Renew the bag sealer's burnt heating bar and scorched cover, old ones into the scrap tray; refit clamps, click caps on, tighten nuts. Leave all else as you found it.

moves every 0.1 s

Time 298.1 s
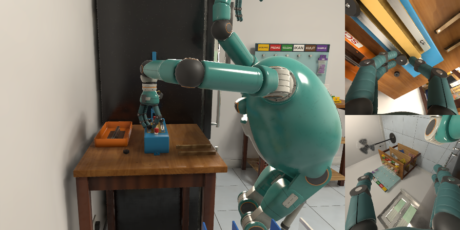C512 R596441604555571543427566483126t500425646i512574647m488574647e554471561 L476571522500600500585500448026t500523645i512481646m488479646e514514457

L500499501500440500500m500499500e500494502
L500500501500439501500i500498500
L500499501500439501500
L500500500500440500500
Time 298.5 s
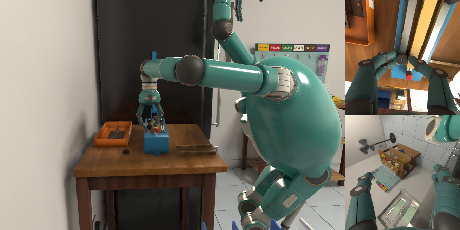C512 R596441604555571543427566483126t500425646i512574647m488574647e554471561 L476571522500600500594500534027t500523645i512479646m488478646e514512458

L499500500500440500500
L499500501500440500500e500495502
L500500501500439500500
L500500500499440500500
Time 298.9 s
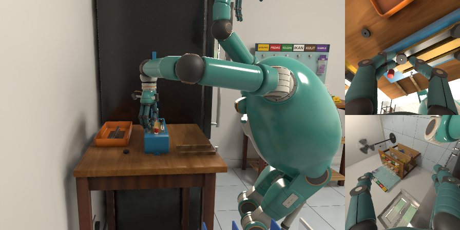C512 R596441604555571543427566483126t500425646i512574647m488574647e554471561 L476571523500600500533500594028t500523645i512478647m488478646e514510458

L499500500500440501500
L499500500500439501500e500494502
L499500499500439500500
L499500499500440500500
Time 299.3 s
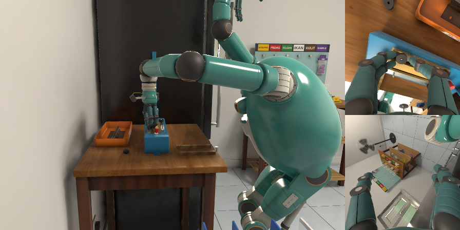C512 R596441604555571543427566483126t500425646i512574647m488574647e554471561 L475571522500600500447500585028t500523645i512478647m488478646e514508459

L499500500500440500500
L500500500500440500500
L500500499500440500500e501493501
L500500499499439500500
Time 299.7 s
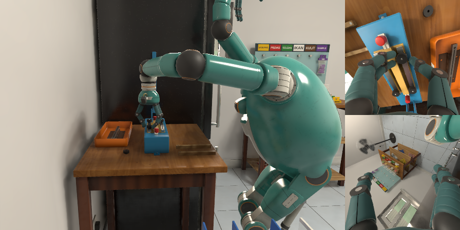C512 R596441604555572543427566483126t500425646i512574647m488574647e554471561 L475571522500600500401500512028t500523645i512478647m488478646e514507459

L500500499499439500500
L500501499500440500500
L500500499500440501500
L501500499500440501500e501492501
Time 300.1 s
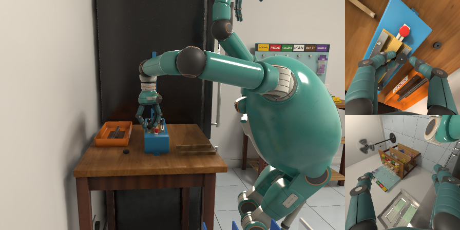C512 R596441604555571543427566483126t500425646i512574647m488574647e554471561 L475571522500600500428500430028t500523645i512478647m488478646e515505459

L501500500500440500500t500498500i500503500m500502500
L501499500500439500500t500496500i500505500m500504500
L501499500500442500500
L500500500500462500500t500497500i500505500m500504500
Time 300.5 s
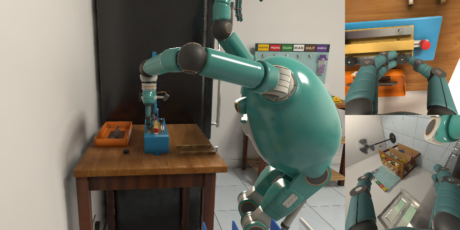C512 R596441604555572543427566483126t500425646i512574647m488574647e554471561 L475571522500600500508500400022t500520645i512482647m488481646e515502459

Lt500496500i500504500m500504500
L500500500500498500500i500501500m500504501
Lt500499500i500502499m500501500
L500500500500503500500t500494498i500505498m500503499
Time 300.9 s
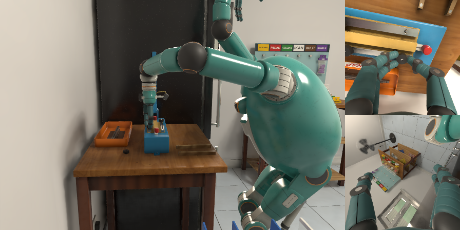C512 R596441604555572543427566483126t500425646i512574647m488574647e554471561 L475570522500600500521500402018t500518645i512483647m488484647e515502459

L500501500500522500500t500491496i500509497m500506497
L499501500500546500500i500508497
L499500500500558500500t500491497i500508498m500506498e499503500
L499500501500560500500t500490497i500509497m500506498
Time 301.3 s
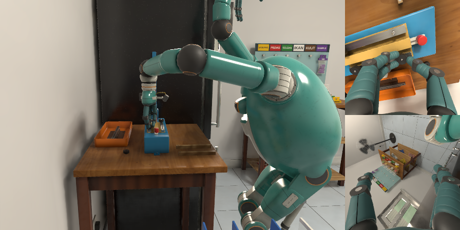C512 R596441604555571543427566483126t500425646i512574647m488574647e554471561 L475571522500600500466500406015t500517644i512485646m488485646e515504459

L499500501500561500500
L499500501500561499500t500489496i500510497m500507498
L500500501500561499500t500488495i500511496m500509497
L500500501500561500500t500487495e499502501
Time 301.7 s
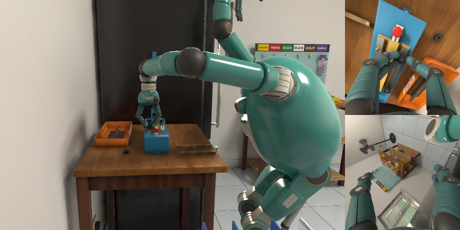C512 R596441604555572543427566483126t500425646i512574647m488574647e554471561 L475571522500600500405500468014t500517645i512486646m488485646e514506459

L500500501500561500500i500512496m500510497
L500500501500561500500t500486495
L500500501501561500500
L501500501500560499500
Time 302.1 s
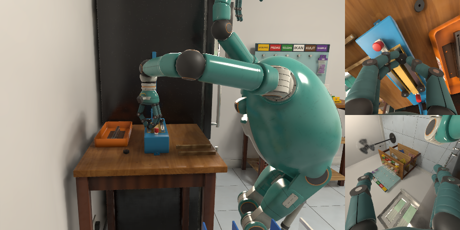C512 R596441604555572543427566483126t500425646i512574647m488574647e554471561 L475571522500600500416500555014t500516645i512485647m488485646e514508459

L501500501500560499500
L501500501500561500500t500488495i500511496m500508497e500503499
L501500501500561500500t500487494m500509496
L501501500500561500500
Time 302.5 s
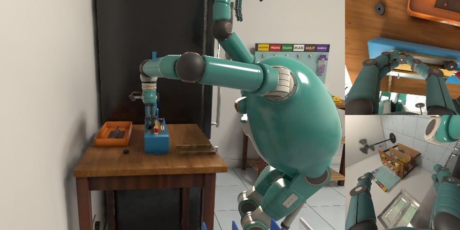C512 R596441604555572543427566483126t500425646i512574647m488574647e554471561 L475571522500600500490500599014t500516645i512485647m488485646e514510459

L501501500500561499500t500488495
L501500500500561499500i500512495m500510496e500502499
L501500500500561499500
L500500499501561500500
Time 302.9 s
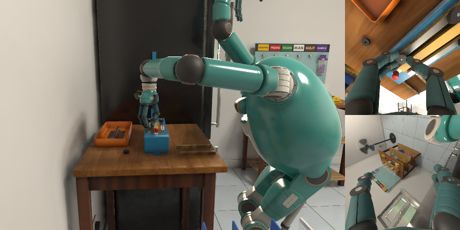C512 R596441604555571543427566483126t500425646i512574647m488574647e554471561 L476571522500600500571500570014t500516645i512486646m488485646e514511458

L500500499501561500500i500511496m500509497
L500500500500561500500t500487494i500512495m500510496e500501500
L500500500500561500500t500488495i500510496m500508497
L500500500500561499500t500490496i500508497m500507497
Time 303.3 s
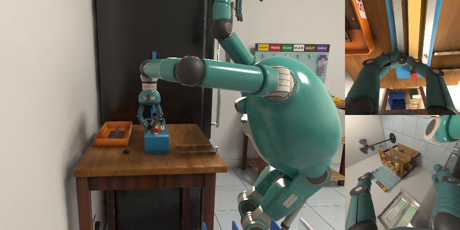C512 R596441604555572543427566483126t500425646i512574647m488574647e554471561 L476571522500600500599500487014t500516645i512486646m488485646e514513457

L500500500500561499500t500496499i500503499m500503499
L499500500500558500500t500501500i500499500m500499500
L500500500500538500500t500502500i500498500m500498500
L500500500500515500500t500503500i500497500m500496500
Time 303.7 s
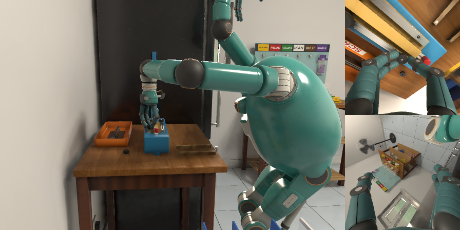C512 R596441604555571543427566483126t500425646i512574647m488574647e554471561 L476571522500600500562500422017t500518645i512484647m488484646e514514457

Lt500503500i500496500m500496500
Lt500503500m500496500
L500500500500498500500i500496500m500497500
L500500500500481500500i500497500e500495501
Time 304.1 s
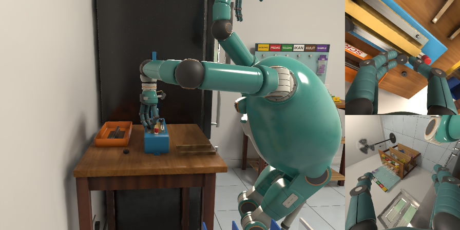C512 R596441604555571543427566483126t500425646i512574647m488574647e554471561 L476571522500600500561500421024t500522645i512480647m488480646e514514457

L500500500500459500500t500501500m500498500
L500500500500447500500
L501500501500445500500t500501500
L500500501500444500500
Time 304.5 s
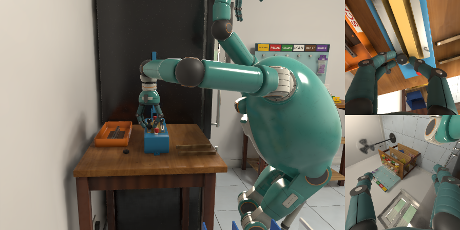C512 R596441604555572543427566483126t500425646i512574647m488574647e554471561 L476571522500600500598500478027t500523645i512478647m488478646e514513458

L500500501500444500500
L500500501499443500500e500495502
L500500501499443501500
L499500500500444501500
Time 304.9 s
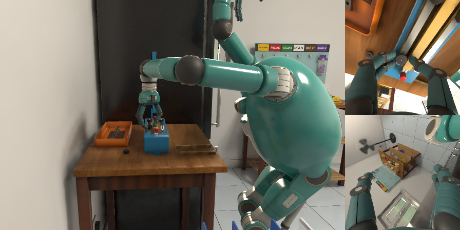C512 R596441604555571543427566483126t500425646i512574647m488574647e554471561 L476571523500600500581500558028t500523645i512478647m488478646e514512458

L499500500500444500500
L500500500500443500500e501495500
L500500500500443500500
L499500500500444501500
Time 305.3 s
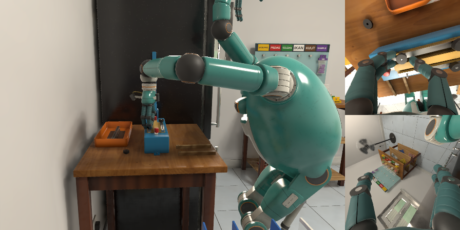C512 R596441604555572543427566483126t500425646i512574647m488574647e554471561 L476571523500600500512500599028t500523645i512478647m488478646e514510458

L499500500500444500500
L499500500500444500500e500495502
L499500499499443500500
L499500499499443500500
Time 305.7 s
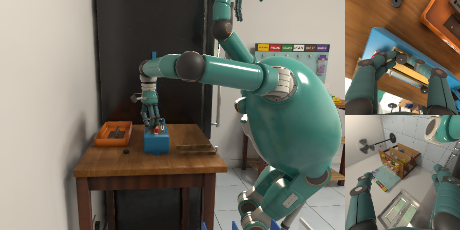C512 R596441604555571543427566483126t500425646i512574647m488574647e554471561 L475571522500600500434500575028t500523645i512478647m488478646e514508459

L500500500500444500500
L500500500500444501500e501495500
L500500499500443501500
L500500499500443500500
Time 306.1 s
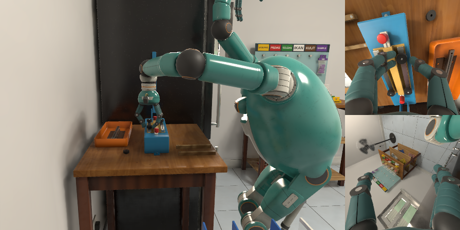C512 R596441604555572543427566483126t500425646i512574647m488574647e554471561 L475571522500600500400500502028t500523645i512478647m488478646e514507459

L500500499500444500500e501493501
L500499499500444500500
L501500499500444500500
L501500499500444500500
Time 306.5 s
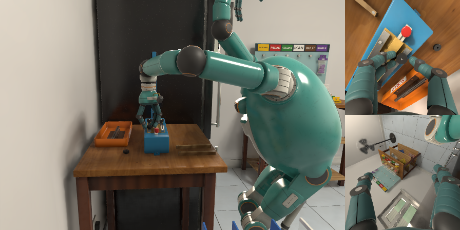C512 R596441604555572543427566483126t500425646i512574647m488574647e554471561 L475571522500600500432500427028t500523645i512478647m488478646e515505459

L500500500500443500500t500498500i500503500m500502500
L500500500500443500500t500495500i500505500m500504500
L501500500499445500500
L501500500499463500500t500495500i500505500m500504500e500494502
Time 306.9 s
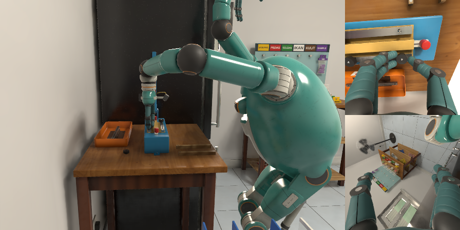C512 R596441604555571543427566483126t500425646i512574647m488574647e554471561 L475571522500600500508500400021t500519645i512482647m488481646e515503459

L501500500500485500500t500496500i500504500m500504500
L500500500t500499500i500501500m500501501
Lt500495498i500504498m500502499
L500500500500502500500t500489496i500508497m500506498
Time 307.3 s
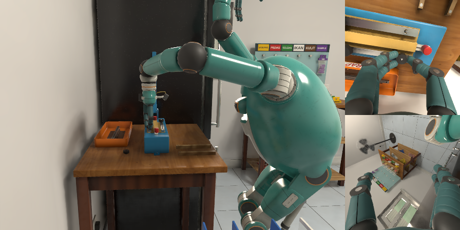C512 R596441604555571543427566483126t500425646i512574647m488574647e554471561 L475571522500600500521500402018t500518646i512483647m488483647e515502459

L500500500500520500500t500485493i500512495m500510496
L499500500500544500500
L499500501500557500500t500487495i500512496
L500500501500560500500t500490496i500510497m500506498
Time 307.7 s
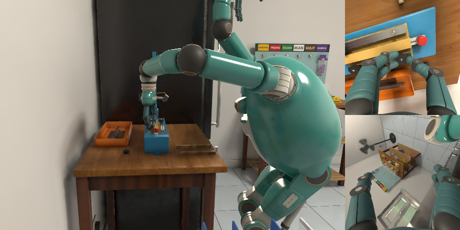C512 R596441604555571543427566483126t500425646i512574647m488574647e554471561 L475571522500600500469500405015t500516645i512484646m488485646e515504459

L500500501500560500500t500488496i500511497m500507498e499504500
L500499501500561499500t500486495i500512496m500508498
L500500501500561499500t500490497i500509497m500505499
L500500501500561500500t500488495i500510496m500506498
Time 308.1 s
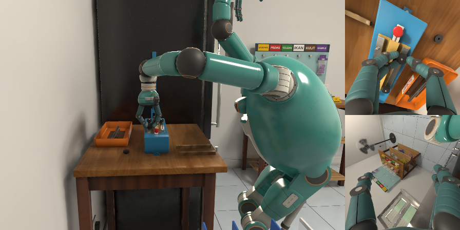C512 R596441604555571543427566483126t500425646i512574647m488574647e554471561 L475571522500600500406500465015t500517645i512484647m488485646e514506459

L500500501500561500500t500487495i500511496m500507498e499502501
L500500501500561500500t500485494i500512495m500508497
L501500501500561499500
L501500501500561499500
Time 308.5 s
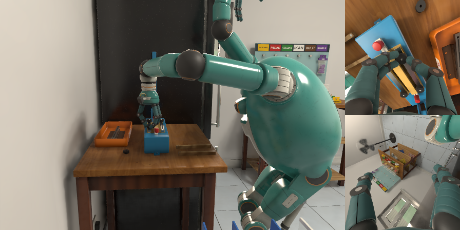C512 R596441604555572543427566483126t500425646i512574647m488574647e555471561 L475571522500600500409500542015t500516645i512484647m488485646e514508459

L501500501501560500500
L501500500501560500500e500501499
L501500500500561500500
L501500500500561500500
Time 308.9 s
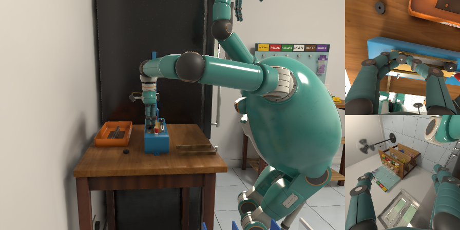C512 R596441604555572543427566483126t500425646i512574647m488574647e555471561 L475571523500600500488500599014t500516645i512484646m488485646e514509458

L501500500500561500500
L501500500500561499500t500488495i500512496m500507497
L500500500500561499500t500489496i500511497m500506498
L500500499500561500500t500488495i500512496m500507497e500502499
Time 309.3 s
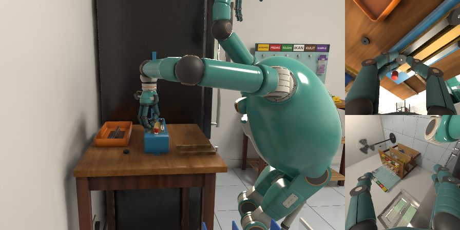C512 R596441604555571543427566483126t500425646i512574647m488574647e554471561 L476571522500600500570500571015t500516645i512484646m488485646e514512458

L500500499500561500500t500491496i500509497m500505498
L500500499500560500500
L500500500500561499500t500490496
L500500500500561499500t500491497i500508497e500501500
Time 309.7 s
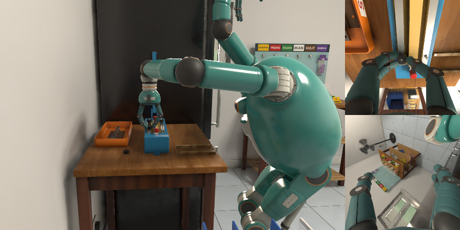C512 R596441604555571543427566483126t500425646i512574647m488574647e554471561 L476571522500600500599500490015t500517645i512484647m488485646e514513458

L499500500501561500500t500496499i500503499m500502500
L499500500501560500500t500501500i500499500m500499500
L499500500500541500500t500502500i500498500m500498500
L500500500499517500500t500503500i500497500m500496500
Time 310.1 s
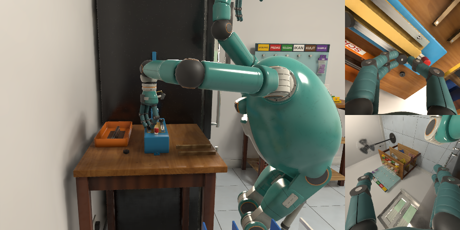C512 R596441604555571543427566483126t500425646i512574647m488574647e554471561 L476571522500600500563500422018t500519646i512483647m488484646e514514457

Lt500503500i500496500m500495500
Lt500503500i500496500m500496500
L500500500500499500500i500496500
L500500500500482500500i500498500
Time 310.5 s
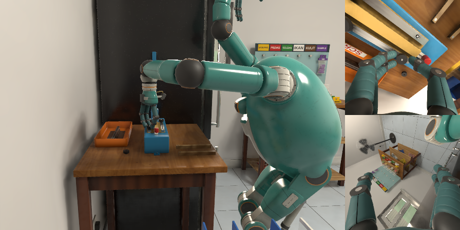C512 R596441604555571543427566483126t500425646i512574647m488574647e554471561 L476571522500600500561500421026t500522646i512479647m488480646e514514457

L500500500500459500500t500501500m500499501
L500500501500446500500e501495500
L500500501500442500500
L500500501500441500500
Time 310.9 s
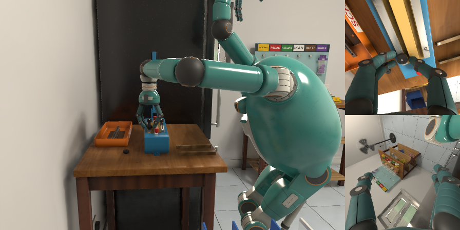C512 R596441604555572543427566483126t500425646i512574647m488574647e554471561 L476571522500600500598500479027t500523646i512478647m488478647e514513458

L500501501500440500500
L500500500500441501500
L500500500500441501500e501495499
L500500500500441500500
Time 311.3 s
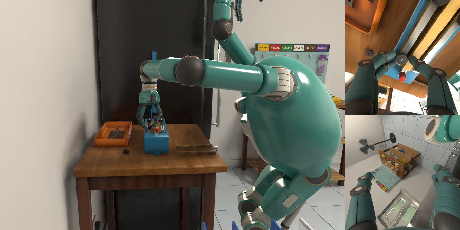C512 R596441604555571543427566483126t500425646i512574647m488574647e554471561 L476571522500600500578500562027t500523646i512478647m488478647e514512458

L500499501500441500500
L499500500500441500500
L499500500500442500500e500494502
L499500500499441500500
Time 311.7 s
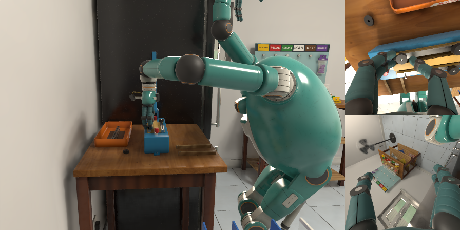C512 R596441604555571543427566483126t500425646i512574647m488574647e554471561 L475571522500600500503500600027t500523646i512478647m488478647e514510458

L499499500499441501500
L499500500500441501500
L499500499500441501500
L500500499500441500500e501495500
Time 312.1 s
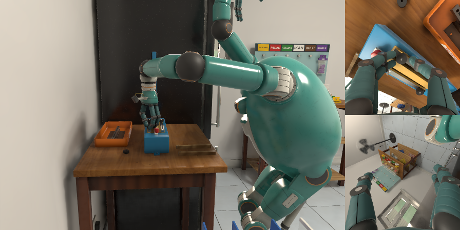C512 R596441604555572543427566483126t500425646i512574647m488574647e554471561 L475571522500600500425500567027t500523646i512478647m488478647e514509459

L500500499500441500500
L500500500500441500500
L500501499500441500500t500498500i500502500m500503500
L500500499500441500500t500494500i500505500m500506500e501493501
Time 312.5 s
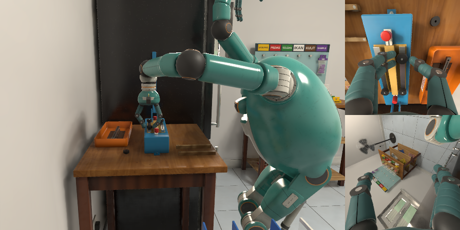C512 R596441604555571543427566483126t500425646i512574647m488574647e554471561 L475571522500600500401500486027t500523646i512478647m488479647e514507459

L500500499500442500500
L500500500500458500500t500494500i500505500m500505500
L500500500500481500500t500496499i500503499m500504499
L500500500t500489495i500508497m500509496
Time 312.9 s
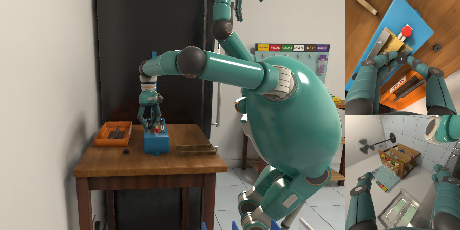C512 R596441604555571543427566483126t500425646i512574647m488574647e554471561 L475571522500600500426500433017t500518646i512483647m488484647e515505459

Lt500481491i500514494m500514494
L501500500500501500500
L501499500500518500500t500481491i500515494m500514494
L500499501500541500500t500482492i500513495m500513495
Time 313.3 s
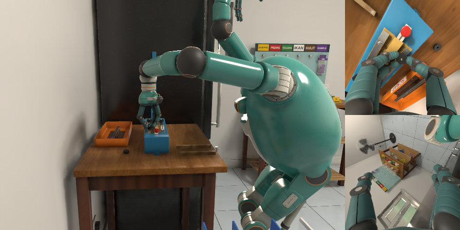C512 R596441604555571543427566483126t500425646i512574647m488574647e554471561 L475571522500600500420500440014t500516645i512484646m488486646e515506459

L500499501500555500500t500480490i500516494m500515494
L500499501500559500500i500515494
L501499501500559500500t500486494i500511496m500510496e499502501
L501499500500559500500
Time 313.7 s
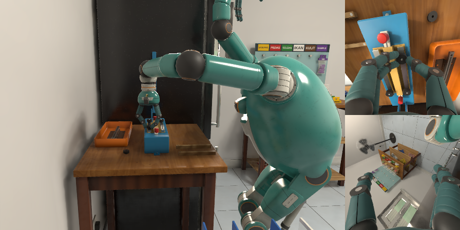C512 R596441604555571543427566483126t500425646i512574647m488574647e554471561 L475571522500600500402500520013t500516645i512484646m488486646e514508459

L501499500500559500500
L500499500500559500500
L500499500500559500500t500485493
L500499500500559500500e500501500
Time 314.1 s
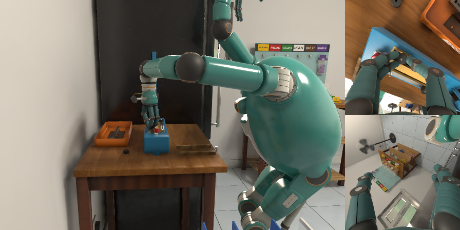C512 R596441604555572543427566483126t500425646i512574647m488574647e555471561 L475571522500600500452500588014t500516645i512484646m488486646e514510458

L500499500500559500500t500484493i500512496m500511496
L500499500500559500500t500482492i500514495m500513495
L500499500500559500500t500479490i500516494m500515494
L500499500500559500500
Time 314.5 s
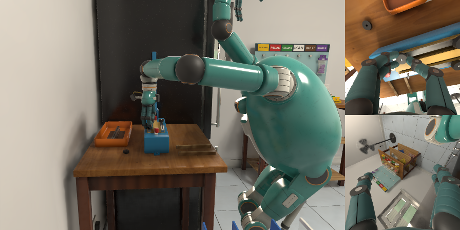C512 R596441604555571543427566483126t500425646i512574647m488574647e554471561 L476571522500600500536500593013t500516645i512485646m488486646e514511458

L500499500500559500500t500480490i500515494e500502499
L500499500500559499500m500514494
L500499500500559499500
L500499500501559500500t500485493i500512496m500511496
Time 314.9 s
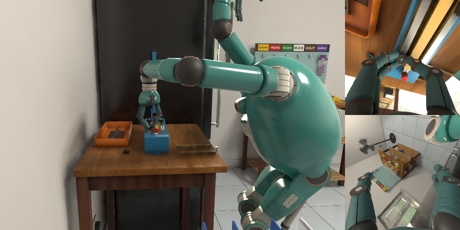C512 R596441604555572543427566483126t500425646i512574647m488574647e554471561 L476571522500600499594500533013t500516645i512485646m488486646e514513458

L499499500501560500500i500511496m500510496e500499500
L499499500500560500500t500483492i500513495m500512495
L499499501500559500500t500481491i500515494m500513495
L499499501500558499500t500480491
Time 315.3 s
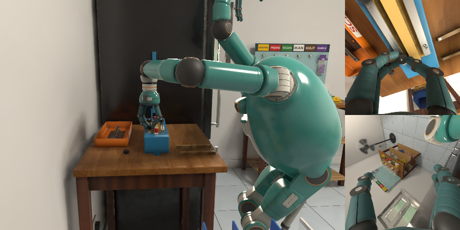C512 R596441604555572543427566483126t500425646i512574647m488574647e554471561 L476571522500600500591500458013t500516645i512485646m488487646e514513457

L500499501500542499500
L500499501500519500500
Lt500481491
hold
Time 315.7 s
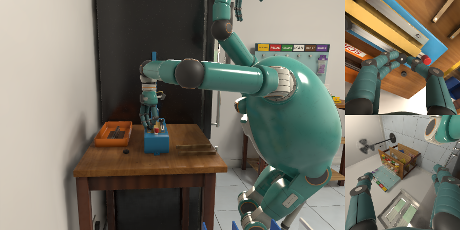C512 R596441604555571543427566483126t500425646i512574647m488574647e554471561 L475571521500600500561500421013t500516645i512485646m488487646e514514457

Lt500483492i500513495m500510496
Lt500492497i500506498m500505498
Lt500501500i500499500m500499500
Lt500502500i500498500m500498500
L501499501t500503500i500497500m500497500
L501499501500501500500t500503500i500497500m500496500
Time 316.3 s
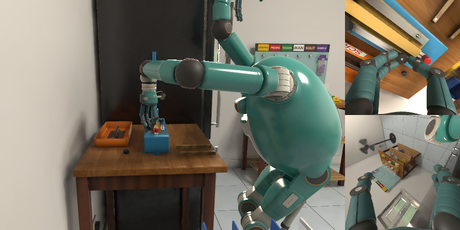C512 R596441604555571543427566483126t500425646i512574647m488574647e554471561 L475571522500600500561500421019t500520645i512482646m488485646e514514457

Lt500504500i500496500m500493500
Lt500504500i500496500m500492500
L500496499500492500500
L498487498500477500500t500501500m500497500
